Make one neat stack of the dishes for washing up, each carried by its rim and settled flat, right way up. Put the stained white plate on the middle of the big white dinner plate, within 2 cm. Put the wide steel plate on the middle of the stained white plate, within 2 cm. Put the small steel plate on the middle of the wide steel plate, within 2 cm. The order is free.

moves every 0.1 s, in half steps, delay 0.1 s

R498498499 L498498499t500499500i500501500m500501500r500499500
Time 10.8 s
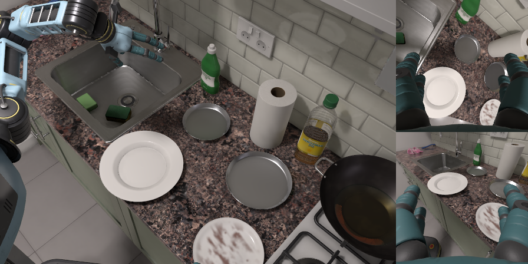C553 R486691303496523597600499505112t519434631i519566631m481566631r481434631e420705227 L461666442545581536589462474112t519566631i519434631m481434631r481566631e374656450

L507508481498504499500t500488500i500512500m500512500r500488500
L520524455493510498500t500488500i500512500m500512500r500488500
R498500499 L535540427489516497500t500489500i500511500m500511500r500489500
L547552409485520498500t500489500i500511500m500511500r500489500
L552556400484522496500t500489500i500511500m500511500r500489500
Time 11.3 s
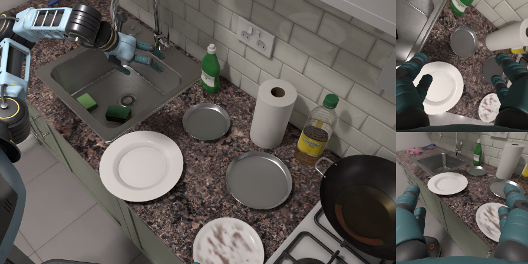C553 R486691303496523597600499505112t519434631i519566631m481566631r481434631e420705227 L466672432548583529587460469087t519551631i519448631m481448631r481552631e378657451

L553558395482524497500t500489500i500511500m500511500r500489500
L551558396482524495500t500489500i500511500m500511500r500489500
L551558396482524495500t500489500i500511500m500511500r500489500
L551558396482524495500t500489500i500511500m500511500r500489500
L553558395482524497500t500488500i500512500m500512500r500488500
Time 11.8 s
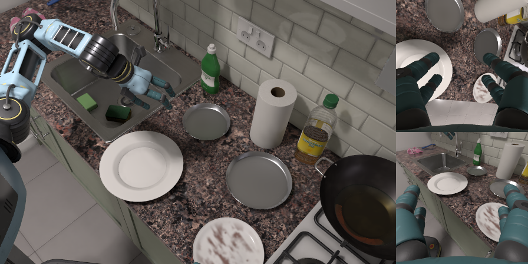C553 R486691303496523597600499505112t519434631i519566631m481566631r481434631e420705227 L477684410553584511580454461053t519533631i519464632m481464632r481536632e392661452

L553558395482524495500t500488500i500512500m500512500r500488500
L553560395482524495500t500489500i500512500m500512500r500488500
L553562397482524495500t500494499i500506499m500506499r500494499
L552562398482524495500t500496499i500506499m500506499r500494499
L550566400482524495500t500497499i500505499m500505499r500495499
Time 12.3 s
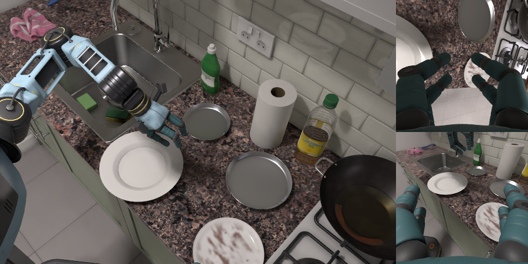C553 R486691303496523597600499505112t519434631i519566631m481566631r481434631e420705227 L489697388555583491571447454025t519519631i519478631m481478631r481522631e409670449

L551570402482524495500t500493498i500510497m500510497r500490497
L548576407482524495500t500499499i500503499m500503499r500497499e558546471
L547584409482524495500t500495499i500508498m500508498r500492498
L544590416482524495500t500504502i500498502m500498502r500502502
L540596422482524495500i500497502m500497502
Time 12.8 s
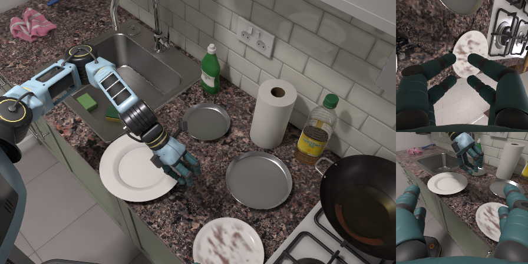C553 R486691303496523597600499505112t519434631i519566631m481566631r481434631e420705227 L499713368554579471562440450013t519515630i519486629m481486629r481514629e421680443

L535604434484522494500
L529612444484522494500
L522612460484520496500
L512604476486518496500r500501500
L505576488489514497500
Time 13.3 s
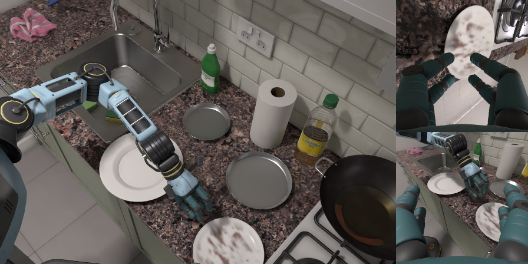C553 R486691303496523597600499505112t519434631i519566631m481566631r481434631e420705227 L505736356549574454553433448021t519519631i519482631m481482631r481518631e425691437

L501544498
L500518500
hold
L498500501
hold
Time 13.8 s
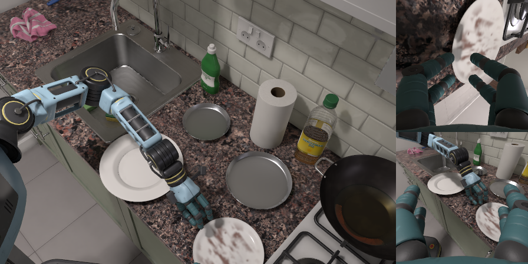C553 R486691303496523597600499505112t519434631i519566631m481566631r481434631e420705227 L505741356548572450550431449021t519519631i519482631m481482631r481518631e424693437

hold
hold
hold
L496498499
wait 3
L506518492496500495500
L515538485493500490500
L518544482493500490500
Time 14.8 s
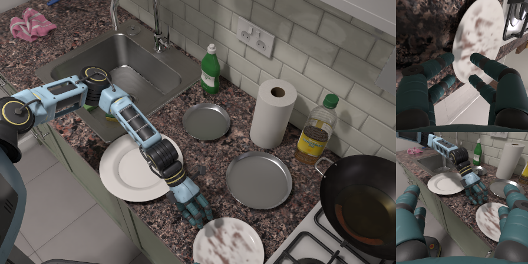C553 R486691303496523597600499505112t519434631i519566631m481566631r481434631e420705227 L506743355549571450550430449021t519519631i519482631m481482631r481519631e424694436

L516536483493500492500
L509520487
hold
hold
L498500501
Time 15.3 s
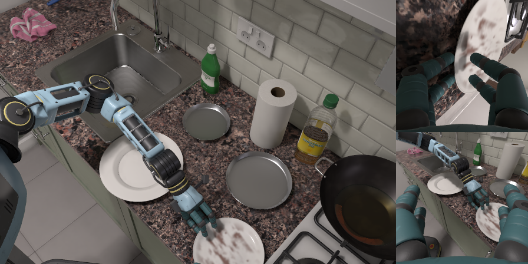C553 R486691303496523597600499505112t519434631i519566631m481566631r481434631e420705227 L508748353552567447546426452021t519519631i519482631m481482631r481519631e425697434

hold
hold
L498506501t500494500i500505500m500505500r500494500
L500510500
L500512500t500494500i500506500m500506500r500494500
L499506498498500501500t500494500i500506500m500506500r500494500
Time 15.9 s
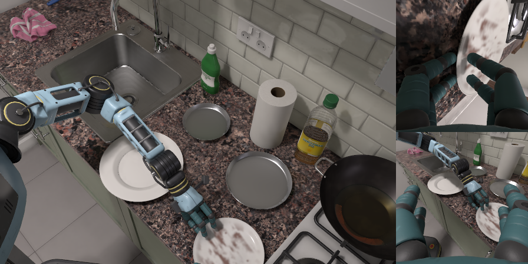C553 R486691303496523597600499505112t519434631i519566631m481566631r481434631e420705227 L509750353552567447546426452011t519513631i519486631m481486631r481513631e425698434

L499502498t500494500i500506500m500505500r500494500
Lt500494500i500505500m500505500r500494500
Lt500495500i500506500m500506500r500494500
Lt500495498i500507497m500506497r500494497
Lt500488493i500519490m500518490r500483490
L498498499t500481488i500529481m500529481r500473482
L498486499496500495500t500479487i500531478m500531479r500471480
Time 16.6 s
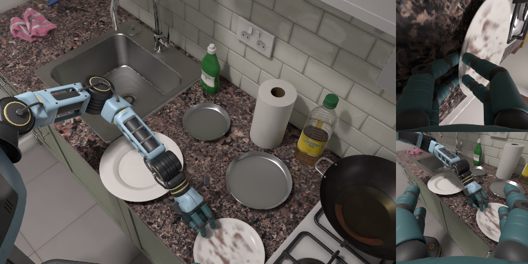C553 R486691303496523597600499505112t519434631i519566631m481566631r481434631e420705227 L509750353552567446547425452000t519506631i519492631m481492631r481506630e425698433

L498470499488500489500t500480488
L498450499479500479500
L498432501473500472500i500530479
L498414501468500468500
L496406501468500468500
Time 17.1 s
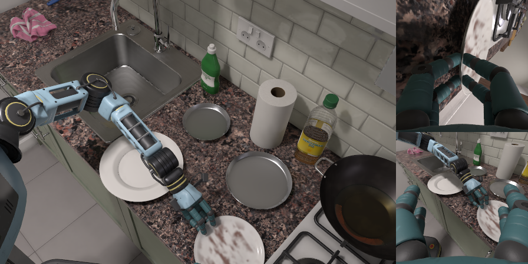C553 R486691303496523597600499505112t519434631i519566631m481566631r481434631e420705227 L509742352559554440538416462000t518506631i519494630m481493630r481506631e421697437

L496426499476500476500i500528482m500528482
Li500526483m500526483r500470478
hold
hold
hold
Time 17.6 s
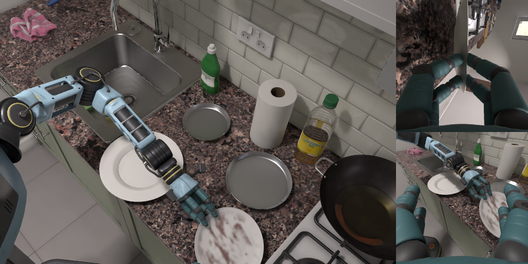C553 R486691303496523597600499505112t519434631i519566631m481566631r481434631e420705227 L509731352564538434527408472000t518508631i519495629m481495629r481508632e418695439

Lt501477486i500525484m500525484r500468477
hold
L496496499
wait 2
L476488517
L455482538t500477486i500525485m500525485
L429482564
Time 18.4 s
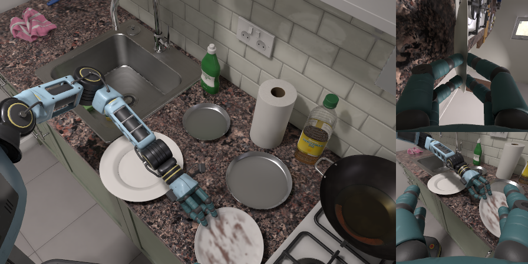C553 R486691303496523597600499505112t519434631i519566631m481566631r481434631e420705227 L508730354564539434527408472000t519508631i519495629m481495629r481507632e415693442

L415486579
L403494590
L401498591500500500500
L399500590m500524486r500467476
L398500588e450362506
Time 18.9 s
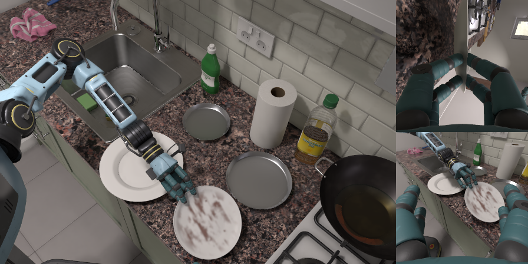C553 R486691303496523597600499505112t519434631i519566631m481566631r481434631e420705227 L491729372565539434527408472000t518508631i519495629m481494629r481507632e400670451

L398498588
L399498590
L400498592
L400500593i500524486r500467475
L400498593
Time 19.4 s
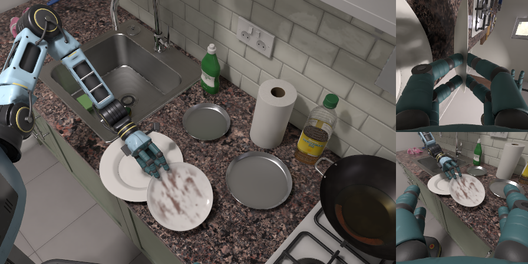C553 R486691303496523597600499505112t519434631i519566631m481566631r481434631e420705227 L471729391565539435528408472000t518508631i519495629m481494629r481507632e394644448

L400500593
L401498595
L401500595
L403506595
L405514590
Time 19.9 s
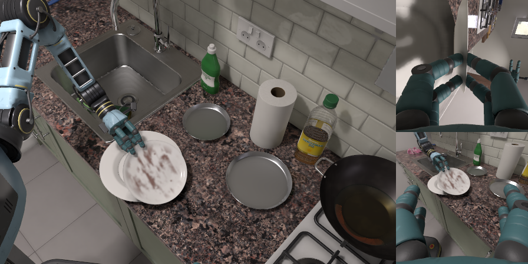C553 R486691303496523597600499505112t519434631i519566631m481566631r481434631e420705227 L451729412565539435528408472000t518508631i519495629m481494629r481507631e392634443

L424538570
L447558547500502500500t501476485i500523487m500523487
L473558520509502510500
L489544505520500519500e500500500
L499528496529500529500
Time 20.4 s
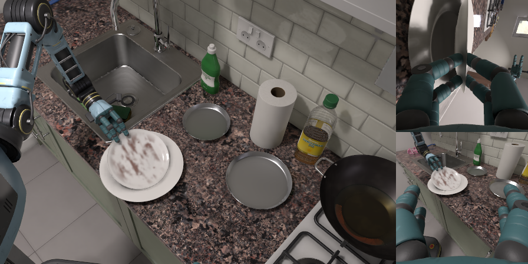C553 R486691304496523597600499505112t519434631i519566631m481566631r481434631e420705227 L439738424563542435530409470000t519507631i519494630m481494629r481507631e394640446

L504522491534500532500t500477485i500525486m500524486
L505520490535500534500
L507520490532500532500t500478486i500526484m500526485
L507518490527500528500
L507518490523500522500i500528483m500527484
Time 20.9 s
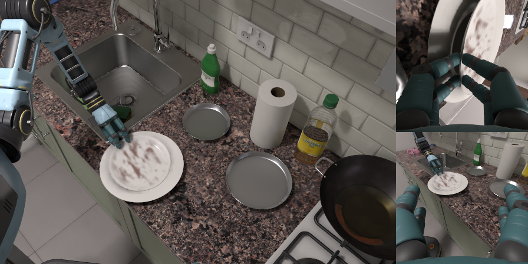C553 R486691303496523597600499505112t519434631i519566631m481566631r481434631e420705227 L440744422550569448548428451000t518505630i519493631m481492631r481505630e396632442

hold
L501504496508500506500t501480488i500529482m500528482r500471478
hold
hold
hold
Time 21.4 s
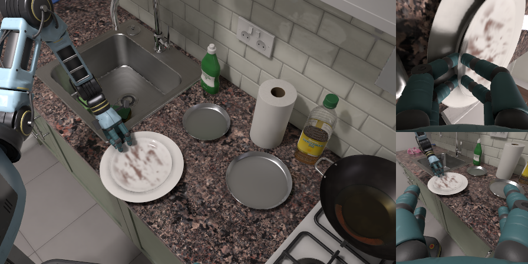C553 R486691303496523597600499505112t519434631i519566631m481566631r481434631e420705227 L441746421545577454554436445000t519505629i519492631m481492631r481505629e397630440

L498502501t500490495i500516493m500515493r500484491
L496502501t499500500i500499500m500499500r500499500
L494498502t500502500i500498500m500498500r500502500
L493494504t500503500i500496500m500496500r500503500
L488488510t501503499i500496500m500496500
L485478513
L483456513t500501500i500498500m500498500r500501500
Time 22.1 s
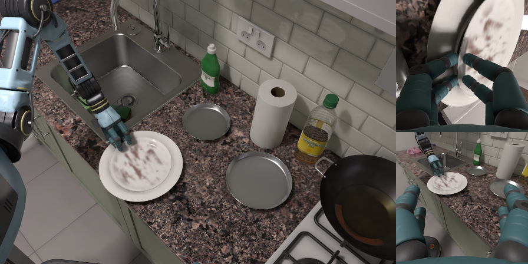C553 R486691304496523597600499505112t519434631i519566631m481566631r481434631e420705227 L440745423545577454554436445006t519509629i519487632m481487631r481508630e397628439

L484436511500500500500
L489446505t500502501r500502500
L494468500t500503501r500503501
L498488499t500503501r500503501
Lt500502501r500503501
